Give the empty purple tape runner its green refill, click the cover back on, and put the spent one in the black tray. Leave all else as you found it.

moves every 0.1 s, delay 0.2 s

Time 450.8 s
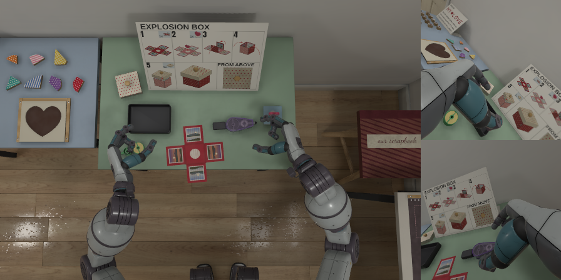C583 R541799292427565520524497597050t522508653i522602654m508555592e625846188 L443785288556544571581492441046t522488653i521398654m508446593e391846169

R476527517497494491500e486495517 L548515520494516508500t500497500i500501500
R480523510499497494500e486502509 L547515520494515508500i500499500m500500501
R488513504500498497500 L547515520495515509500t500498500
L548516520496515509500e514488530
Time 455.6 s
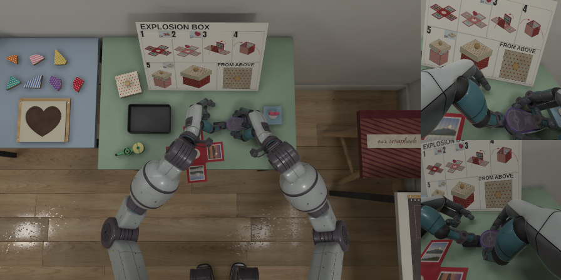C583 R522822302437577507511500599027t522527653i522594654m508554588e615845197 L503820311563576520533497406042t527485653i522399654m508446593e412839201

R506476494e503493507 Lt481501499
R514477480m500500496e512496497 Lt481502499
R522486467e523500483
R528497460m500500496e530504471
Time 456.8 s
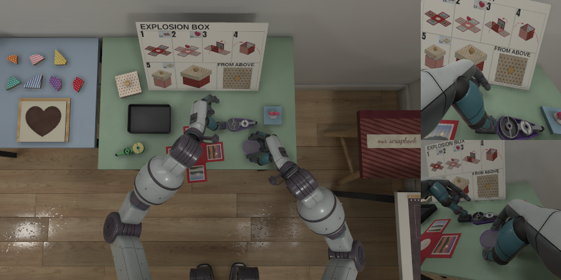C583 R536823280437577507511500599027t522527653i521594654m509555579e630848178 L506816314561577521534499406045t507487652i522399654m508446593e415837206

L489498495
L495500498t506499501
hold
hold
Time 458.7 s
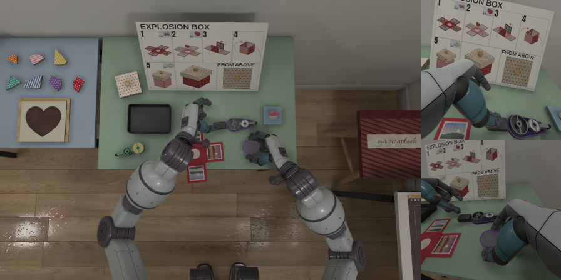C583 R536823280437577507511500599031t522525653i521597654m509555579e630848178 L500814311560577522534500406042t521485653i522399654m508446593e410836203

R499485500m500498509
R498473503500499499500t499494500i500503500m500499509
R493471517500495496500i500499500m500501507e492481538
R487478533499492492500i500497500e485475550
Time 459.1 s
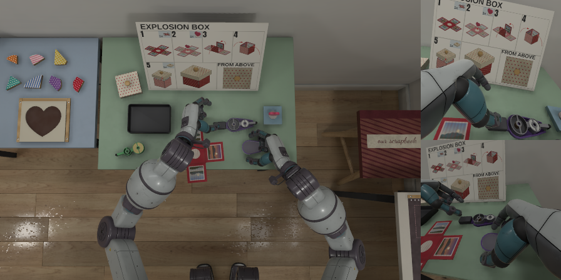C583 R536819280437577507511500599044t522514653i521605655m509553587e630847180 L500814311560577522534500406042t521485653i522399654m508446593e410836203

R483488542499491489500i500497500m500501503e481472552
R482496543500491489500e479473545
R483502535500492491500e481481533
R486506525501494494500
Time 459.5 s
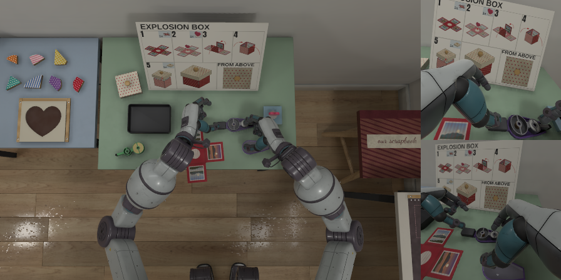C583 R531811294447585500500500600044t521514653i521602655m509554592e625837199 L500814311560577522534500406042t521485653i522399654m508446593e410836203

R492505514
R498502505501500499500
hold
hold
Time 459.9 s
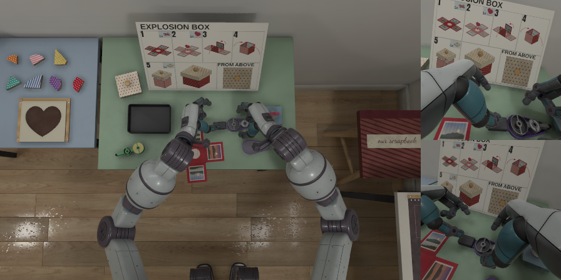C583 R526813304454588496492500600043t521514653i521601655m509555593e619831210 L500814311560577521534500406042t521485653i522399654m508446593e410836203

R496509499t500501500i500498500
R492516499t500505500i500495500
R490518499i500495500
R492515500i500495500
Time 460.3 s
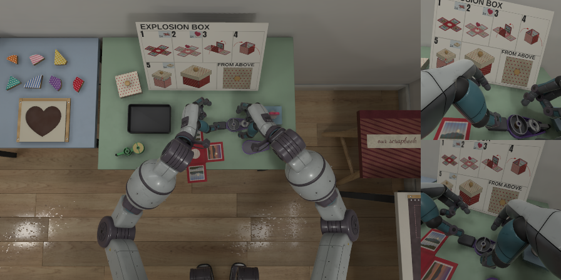C583 R525816303454589496492500600041t521515653i521599655m509555593e618832209 L500814311560577522534500406042t521485653i522399654m508446593e410836203

R494513499t500504500i500495500
R496509499t500504500i500495500e496507496
R498504500t500504500i500495500
R499501500t500504500i500495500
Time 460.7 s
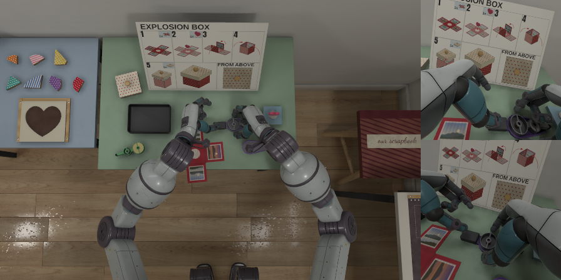C583 R522822303454589496493500600034t521520653i521594655m509555593e617834207 L500814311560577522534500406042t521485653i522399654m508446593e410836203

Rt500504500i500495500
Rt501504500i501495500
Rt501505500i501495500
Rt500505500i500495500
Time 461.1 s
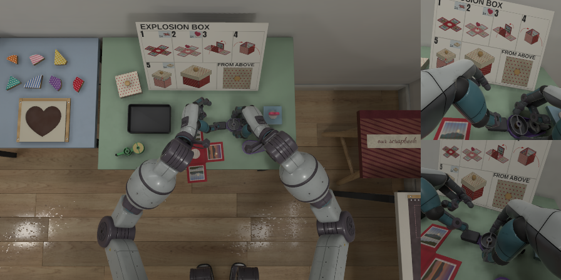C583 R522822303454589497493500600026t521525653i522588655m509555593e616835207 L500814311560577522534500406042t521485653i522399654m508446593e410836203

Rt500501500i500499500
Rt500505499i500495499m500500499
Rt501510498i502489498m500499496
Rt501515497i502486497
R500498500m500500496 L500498500t500501500i500499500
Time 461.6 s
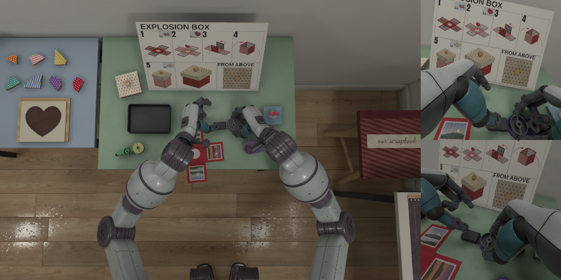C583 R522822303454589497493500600023t521527653i522586655m509555592e616835207 L500814311560577522534500406042t521485653i522399654m508446593e410836203

R500485500t500511498i501489498m500500496 L497485499
R502470502t500506499i500493499m500500496 L492472497500499501500e494485510
R512462510t501507499i501492499m500500496 L479475491498496506500
R523465518i501492498m500500496e505478516 L468486486496493511500
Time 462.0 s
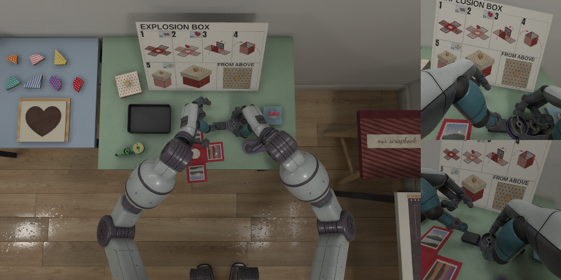C583 R522818303454589497493500600021t521528653i523585655m509554587e616834208 L499810311560577522534500406043t521485653i522398654m508446593e410836204

R533474526m500500496e508481512 L464493485494491513500
R538485530500499500500e510483507 L466496486493490514500
R537492529i501493499m500501498e510486504 L467498487492490514500
R530497524t500509499i501491499m500501498e507490502 L467498487491490514500
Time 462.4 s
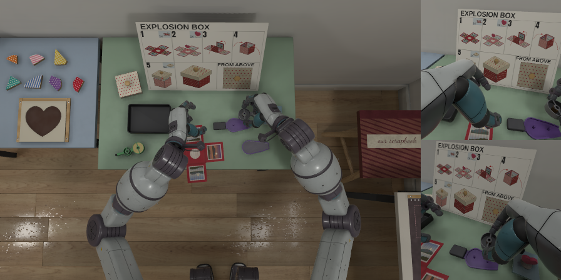C583 R532805311454589496492500600022t521528653i522585655m509554582e618826214 L485804305545586523544500410043t521486653i522398654m508446593e403828206

R517499514t500510498i501490498m500501498 L466499487490490514500
Rt501511498i502488497 L466499488490490514500e489477508
R500501500t501513498i502487497m500501499 L468499489490491513500e483471507
Rt501508499i501493499 L470499489491491512500e472454506
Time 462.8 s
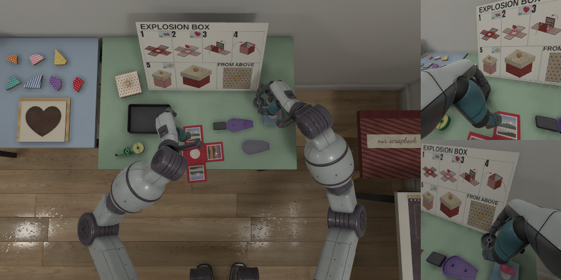C583 R543803320454589496491500600022t521528653i522585655m509555579e621821216 L470804299525595517557500418043t521486653i522398654m508446593e398819209

Rt501507499 L471500490491491511500e461435503
Rm500500501 L471500490490492510500e462427501
L471501489490492509500e470429499
L471503489490491508500e477433497
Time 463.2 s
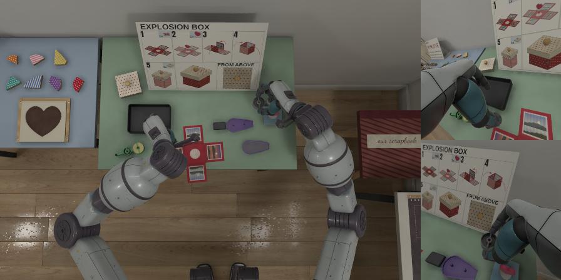C583 R543804320454589496492500600023t521528653i523585655m509556578e622821216 L457804294506600507568501426044t521486653i522398654m508446593e386801211

L471504490490491508500e483437497
L469507489488491508500e489442497
L469511488488490508500e495448498
L473516488490492507500e495462496
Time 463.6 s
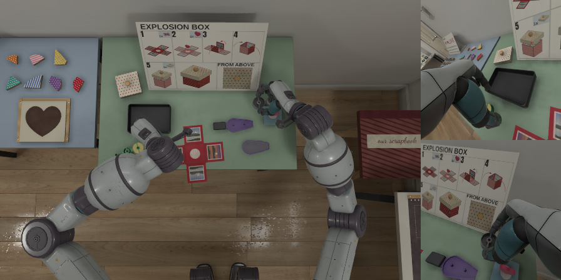C583 R543804320454589496492500600023t521528653i523585655m509556579e622821216 L444806289493599493576501436044t521486653i522398654m508446593e375772210

L480521489493495505500e498476497
L489516494e499488498
L496504499
L500501499499500500500
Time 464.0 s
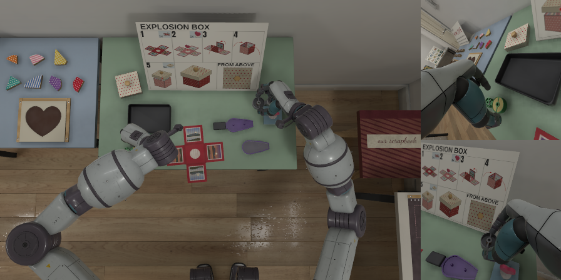C583 R543803320454589497492500600023t521528653i523585655m509556579e621821216 L433814283485597479583500444044t521486653i522398654m508446593e373754208

hold
hold
hold
L499508499t500497500i500503500e498495498
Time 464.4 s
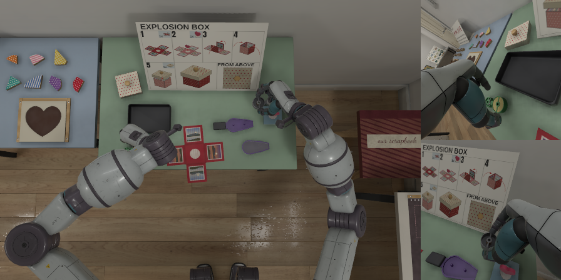C583 R543803320454589496492500600023t521528653i523585655m509556579e621821216 L433814283485596478583500444044t521486653i522398654m508446593e373754208

L499516498t500495500i500505500e498491498
L499517497i500505500e501489500
L499515497t500496500i500505500e500490499
L499512498t500496500i500505500e501494500
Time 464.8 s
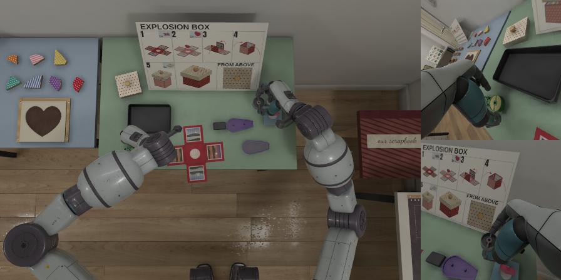C583 R543804320454589496492500600023t521528653i523585655m509556579e621821216 L432819282485596478583500444039t521483654i522401654m508446593e373752208

L499509498i500505500
L499505499t500496500i500504500
Lt500496500i500504500
Lt500496500i500504500
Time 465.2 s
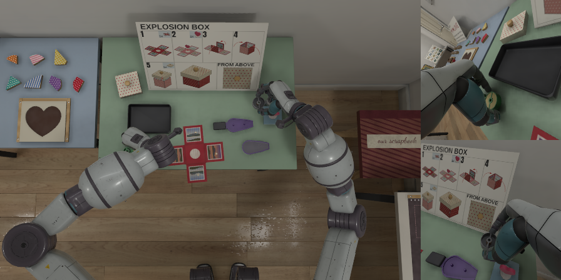C583 R543803320454589496492500600023t521528653i523585655m509556579e622821216 L432823282485596478583500444032t521479654i522407654m508446593e373750208

Lt501495500i501505500
Lt501495500
Lt501495500i501505500
Lt500495500i500505500
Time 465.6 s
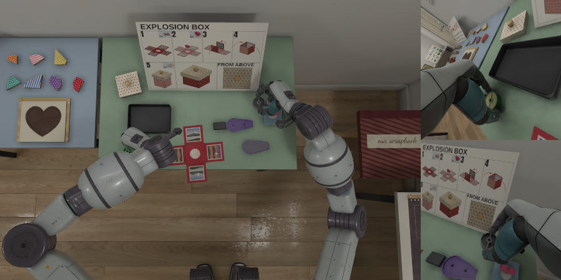C583 R543803320454589496492500600023t521528653i523585655m509556579e621821216 L432823282485596478583500444027t521475654i522409655m508446593e373750208

Lt500495500
Lt500494500i500505500
Lt501494499i501506499m500500499
L501499500500501500500t502489497i502512497m500501496
L502486500500503500500t502484496i503518496e498489497
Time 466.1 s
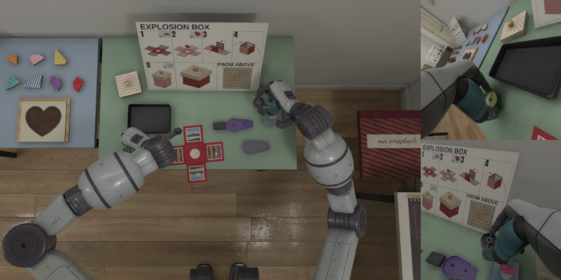C583 R543803320454589496492500600023t521528653i523585655m509556579e621821216 L432823282485596478583500444022t521470654i522411655m508446593e373750208

L504471501500505500500t501486497i502514497m500500496e501473497
L510467501500510499500t501488497i501511498m500500496e500474496
L515472503500516499500t501490498i501510498m500500496e499482495
L515483503500519500500t501492498i501508498m500500496e499490496
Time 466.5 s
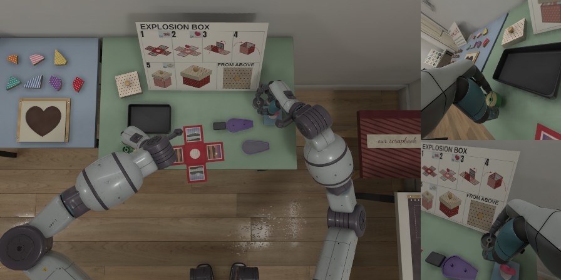C583 R543803320454589496492500600023t521528653i523585655m509556579e621821216 L433815282484596479579500439020t521470653i523413654m508446589e373745207

L516488504500519500500i501507499m500500496
L516491503500519500500t501491498i501509498m500500496
L517492503500519500500t501489498i501511498m500500496
L517493503500519499500t501488497i502513497
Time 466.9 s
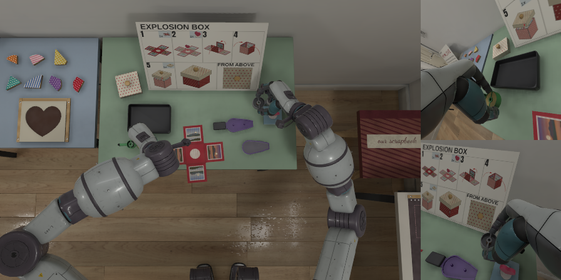C583 R543804320454589496492500600023t521528653i523585655m509556579e621821216 L440808284479596484559500420020t522470653i522412655m508446583e373739205

L517495503500519499500t501486497i502514497m500499498
L517497503501519499500t501484497i502516497m500498498
L517497503501519499500
L517498503500519499500
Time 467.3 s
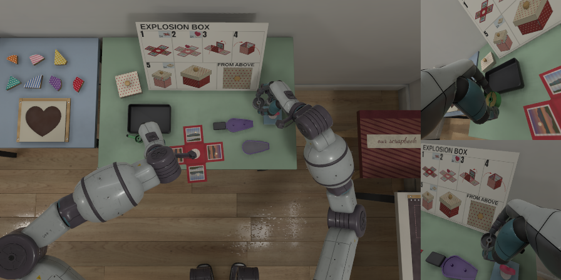C583 R543803320454589496492500600023t521528653i523585655m509556579e621821216 L447805285475596491534500406020t522470653i522413654m508446580e372738204

L517498503500519499500
L517499503500519499500
L517500503500519499500
L518500503500519499500
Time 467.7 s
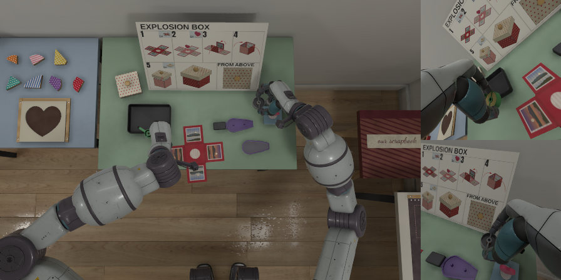C583 R543803320454589496492500600023t521528653i523585655m509556579e621821216 L456804287473596499502500400021t521469653i522413655m508444579e370740202

L518500503501519499500e498499497
L517500504501519499500
L517500504500519499500
L517500503500519499500
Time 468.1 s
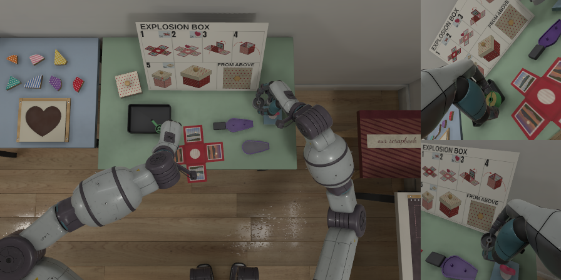C583 R543804320454589496492500600023t521528653i523585655m509556579e621821216 L462804288474596506477500403021t521469653i522413655m508444579e370740202

L517500503500519499500
L516500504500519499500
L517501504500519499500e502501502
L517501504500519499500e502498502
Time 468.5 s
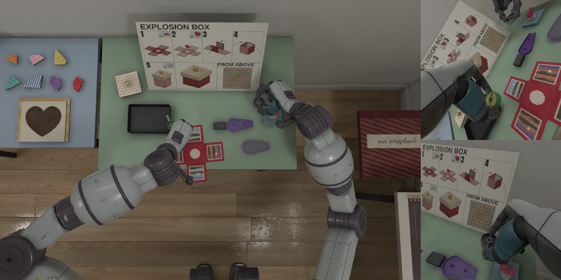C583 R543803320454589496492500600023t521528653i523585655m509556579e621821216 L470804290476596513451500413021t521469653i522413655m508444579e370741202

L517500504500519499500e502502503
L517500504500519499500e502503503
L516501503500519499500
L516500504500518499500
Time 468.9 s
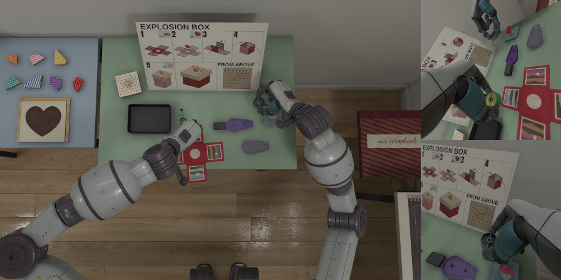C583 R543804320454589496492500600023t521528653i523585655m509556579e622821216 L479804292482596520425500434021t521469653i522413655m508444579e371741204

L517500504499518499500
L517500505500519500500
L517501504500519500500
L516500504500519499500e511505512
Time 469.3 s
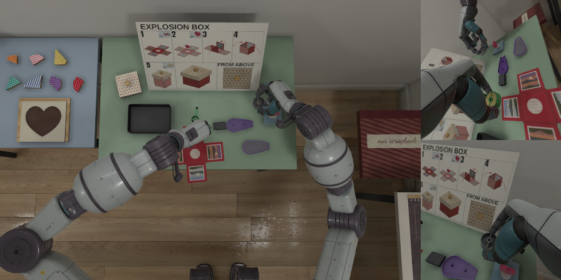C583 R543803320454589496492500600023t521528653i523585655m509556579e621821216 L486804294488596524410500457021t521469653i522413655m508444579e374743208

L516499504500519499500
L517501504500519500500
L517502505500519500500
L517501505499519500500
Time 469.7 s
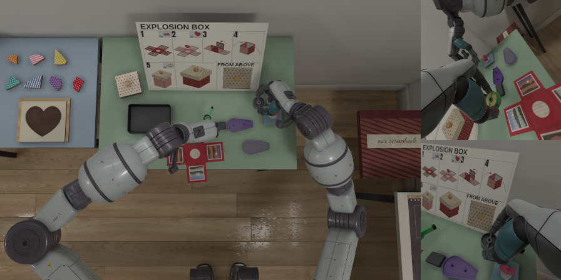C583 R543803320454589496492500600023t521528653i523585655m509556579e621821216 L494804296496596527401500485021t521469653i522413655m508444579e379746213

L516501504499519500500e517509516
L517502504500519500500
L517502505501519500500
L517503505500519500500
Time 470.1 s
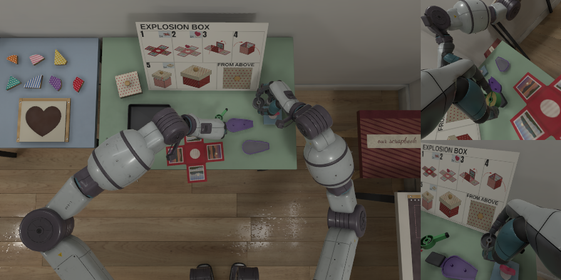C583 R543804320454589496492500600023t521528653i523585655m509556579e622821216 L501804297503597526400500510021t521469653i522413655m508444579e384750219

L516504505500518500500
L516505504500518501500e526507518
L516505505500519501500e528505518
L517506505500519500500e528507517
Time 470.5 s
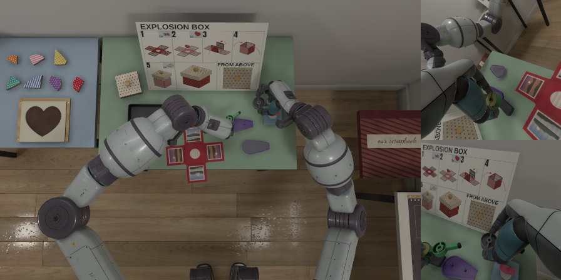C583 R543804320454589496492500600023t521528653i523585655m509556579e621821216 L509806299511596524409500541021t521469653i522413655m508444579e396756228

L516509504500519500500e528509516
L517513505500518501500e531510516
L517518505500517501500e533511516
L513521503500512501500e524510511
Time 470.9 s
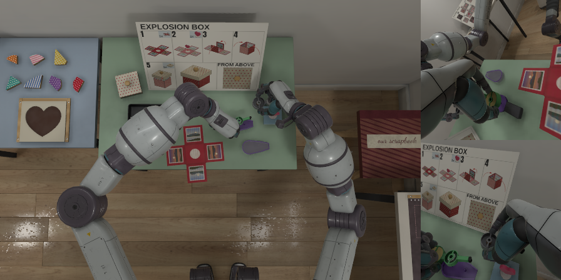C583 R543804320454589496492500600023t521528653i523585655m509556579e622821216 L515809301517596521422500563021t521469653i522413655m508444579e405759233

L506519502500506501500e512508505
L501511501t501487497i502513497
L500503500501501500500t500492498i501508498
Lt500494499i501507499
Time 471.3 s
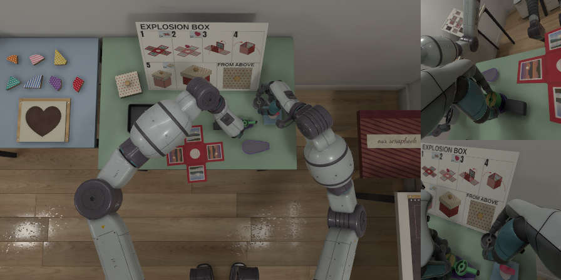C583 R543804320454589496492500600023t521528653i523585655m509556579e622821216 L520817302519597517433500574021t521469653i522413655m508444579e415763238

L500500500500500500500
hold
L501501501501501499500
L502502501502502498500
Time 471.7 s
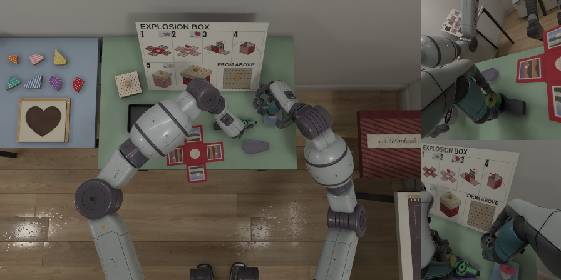C583 R543803320454589496492500600023t521528653i523585655m509556579e621821216 L520817302520596518433500574022t521470653i522413655m508444579e416764238

L502504501501501498500
L501505501
L500506500
L500506500
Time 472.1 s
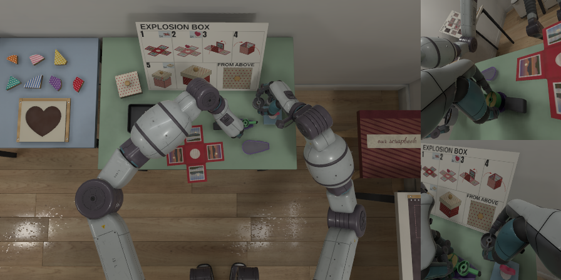C583 R543803320454589496492500600023t521528653i523585655m509556579e621821216 L521818302522596519434500575022t521470653i522413655m508444579e416765238

L500505500
L500505500
L500505500
L500504500
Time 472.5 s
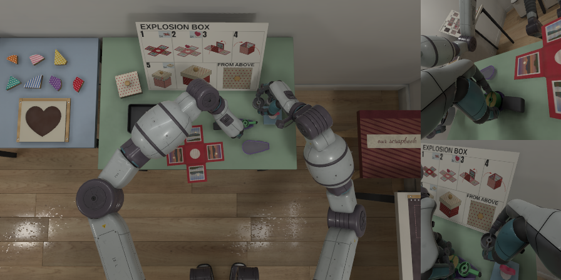C583 R543803320454589496492500600023t521528653i523585655m509556579e621821216 L521821303522596519434500575022t521470653i522413655m508444579e416767238

L500503500
Lt501491498i501508498
L500500500t501489498i501510498
Lt501487497i502512497
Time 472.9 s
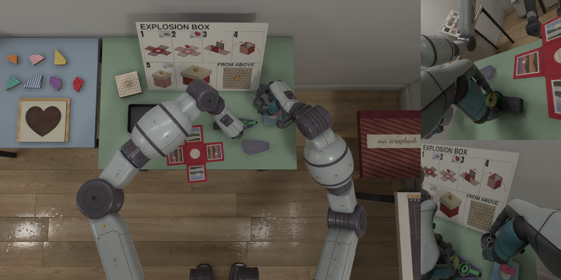C583 R543803320454589496492500600023t521528653i523585655m509556579e621821216 L521822302522596519434501575022t521471653i522413655m508444579e416768238

hold
Li502513498
hold
hold
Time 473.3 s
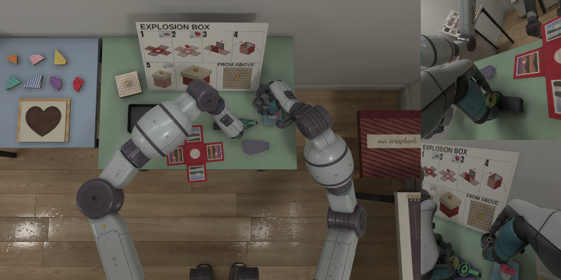C583 R543803320454589496492500600023t521528653i523585655m509556579e621821216 L521822302522596519434501575021t521470653i522413654m508444579e416768238

Li502512498
Lt501494499i501506499
L500500500t500501500i500500499
Li500499500
hold
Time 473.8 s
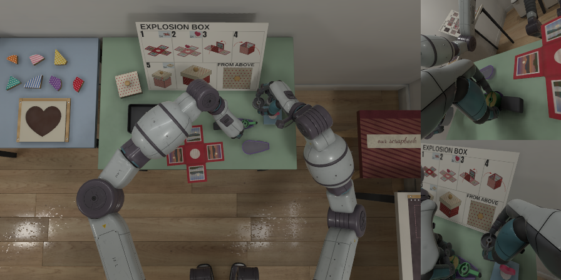C583 R543803320454589496492500600023t521528653i523585655m509556579e621821216 L521821302522596519434500575021t521470653i523413655m508444579e416768238

Lt500501500i500499500
L500497500i500499500
L500484500500499501500t500506500i499495500m500500501
L500472500499496501500t500509500i499492500m500501507
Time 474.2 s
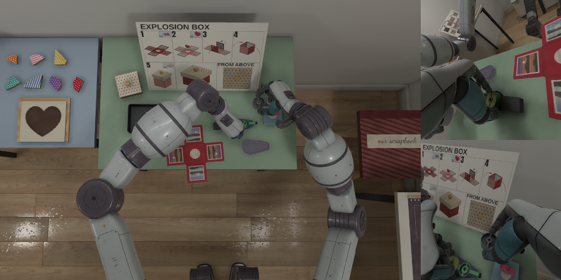C583 R543803320454589496492500600023t521528653i523585655m509556579e621821216 L521822302522596519434500575024t521472653i522411655m508444579e416768238

L501474499497491502500t500511500i499490500m500500507
L502484498495486504500t500512500i499489500m500500507e497484499
L502491498495483505500t500509500i500492500m500500507e495484498
L501492498494483504500m500501506e495487498
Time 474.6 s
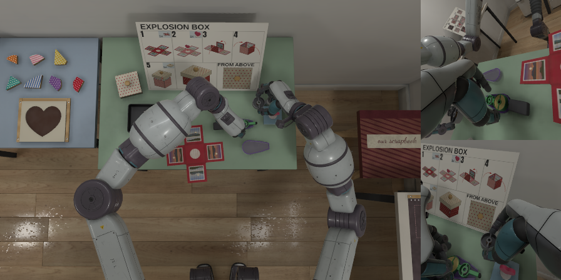C583 R543803320454589496492500600023t521528653i523585655m509556579e621821216 L521813302519596518429500571036t521480653i521403655m508445584e415763237

L500493497494483503500m500501505
L500493496494483503500
L500495495494483503500t500501500
L501495495493484502500
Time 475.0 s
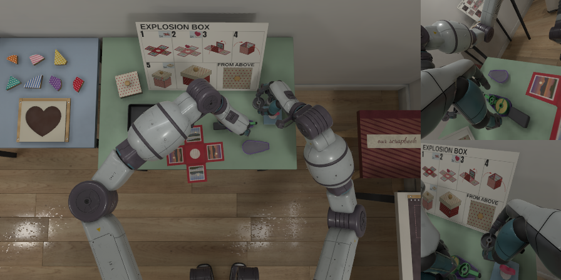C583 R543804320454589496492500600023t521528653i523585655m509556579e622821216 L521809301508599513414500550048t521488653i521395655m508446592e413757237

L500496495493484501500e492490496
L500496495494483501500
L499496494493483501500
L500498493493484501500
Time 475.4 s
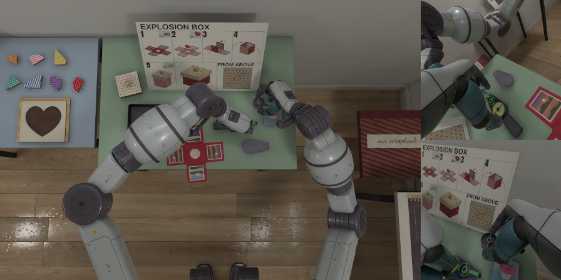C583 R543804320454589496492500600023t521528653i523585655m509556579e622821216 L521807298502600504404500527048t521489653i521395655m508446593e410754235

L499499494493483500500
L499499494493483499500e488492493
L498499493493483499500e490491494
L499499493493484499500e489493493
